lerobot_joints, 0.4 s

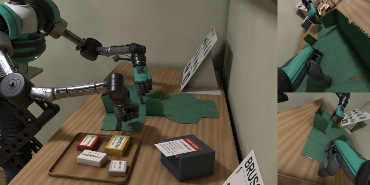R joints 46 36 -21 68 81 -92 -76, 539 -271 12, 1 6 -100, 11 99 6, 30, tips 16 16 107, 16 78 108, 6 44 74, -10 40 66, -21 39 60. L joints 52 26 -46 83 68 -69 -40, 554 48 14, 10 2 -99, -27 96 -1, 61, tips 13 4 124, 14 -99 125, 6 -44 73, -10 -41 65, -21 -39 59. Torso joints 269. Base. Camera 770 -1414 533, -14 94 -32, 99 16 2
{"right_j1.pos": 45.9, "right_j2.pos": 36.3, "right_j3.pos": -21.4, "right_j4.pos": 68.4, "right_j5.pos": 81.4, "right_j6.pos": -91.9, "right_j7.pos": -76.0, "right_grip.pos": 32, "right_thumb_x.pos": 15.5, "right_thumb_y.pos": 15.5, "right_thumb_z.pos": 107.0, "right_index_x.pos": 15.8, "right_index_y.pos": 78.1, "right_index_z.pos": 107.7, "right_middle_x.pos": 6.3, "right_middle_y.pos": 43.6, "right_middle_z.pos": 74.3, "right_ring_x.pos": -9.6, "right_ring_y.pos": 40.1, "right_ring_z.pos": 66.0, "right_little_x.pos": -21.4, "right_little_y.pos": 39.4, "right_little_z.pos": 59.7, "left_j1.pos": 52.4, "left_j2.pos": 26.0, "left_j3.pos": -46.4, "left_j4.pos": 83.2, "left_j5.pos": 67.6, "left_j6.pos": -68.9, "left_j7.pos": -40.4, "left_grip.pos": 63, "left_thumb_x.pos": 12.6, "left_thumb_y.pos": 4.0, "left_thumb_z.pos": 124.4, "left_index_x.pos": 13.7, "left_index_y.pos": -99.2, "left_index_z.pos": 124.6, "left_middle_x.pos": 6.1, "left_middle_y.pos": -43.8, "left_middle_z.pos": 72.9, "left_ring_x.pos": -9.7, "left_ring_y.pos": -40.9, "left_ring_z.pos": 65.0, "left_little_x.pos": -20.9, "left_little_y.pos": -38.8, "left_little_z.pos": 58.9, "t1.pos": 269.3, "forward.pos": 0.0, "left.pos": 0.0, "turn_left.pos": 0.0}

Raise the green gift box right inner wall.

{"right_j1.pos": 45.4, "right_j2.pos": 35.0, "right_j3.pos": -22.1, "right_j4.pos": 67.5, "right_j5.pos": 80.4, "right_j6.pos": -90.4, "right_j7.pos": -76.5, "right_grip.pos": 32, "right_thumb_x.pos": 15.5, "right_thumb_y.pos": 15.5, "right_thumb_z.pos": 107.0, "right_index_x.pos": 15.9, "right_index_y.pos": 77.4, "right_index_z.pos": 108.0, "right_middle_x.pos": 5.8, "right_middle_y.pos": 43.5, "right_middle_z.pos": 74.2, "right_ring_x.pos": -10.1, "right_ring_y.pos": 40.1, "right_ring_z.pos": 66.0, "right_little_x.pos": -21.2, "right_little_y.pos": 38.9, "right_little_z.pos": 59.8, "left_j1.pos": 52.0, "left_j2.pos": 25.7, "left_j3.pos": -46.9, "left_j4.pos": 81.9, "left_j5.pos": 67.4, "left_j6.pos": -68.7, "left_j7.pos": -41.0, "left_grip.pos": 61, "left_thumb_x.pos": 14.9, "left_thumb_y.pos": 3.7, "left_thumb_z.pos": 124.7, "left_index_x.pos": 15.0, "left_index_y.pos": -96.8, "left_index_z.pos": 125.4, "left_middle_x.pos": 6.2, "left_middle_y.pos": -43.8, "left_middle_z.pos": 72.1, "left_ring_x.pos": -9.7, "left_ring_y.pos": -40.9, "left_ring_z.pos": 64.9, "left_little_x.pos": -20.6, "left_little_y.pos": -38.8, "left_little_z.pos": 59.0, "t1.pos": 268.8, "forward.pos": 0.0, "left.pos": 0.1, "turn_left.pos": 0.0}
